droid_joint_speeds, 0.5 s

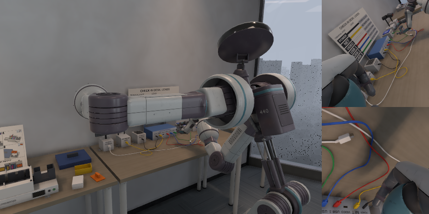R joints 41 -21 19 115 16 -94 172, 771 -155 943, 97 19 -15, -22 50 -84, 9, tips 21 37 154, 23 79 154, 9 54 93. L joints 91 93 -70 107 -57 52 130, 596 491 1086, 14 -10 -98, -60 78 -17, 9, tips 24 -38 133, 26 -80 135, 9 -54 93. Torso joints 482. Base. Camera -508 901 1425, 81 -56 -18, -57 -82 0

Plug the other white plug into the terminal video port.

[0.00, 0.00, 0.00, 0.00, 0.00, 0.00, 0.00, 0.92, 0.000, 0.000, 0.000, 0.000, 0.000, 0.000, 0.000, 0.000, 0.000, 0.00, 0.00, 0.00, 0.00, 0.00, 0.00, 0.00, 0.92, 0.000, 0.000, 0.000, 0.000, 0.000, 0.000, 0.000, 0.000, 0.000, 0.000, 0.000, -0.060, 0.000]
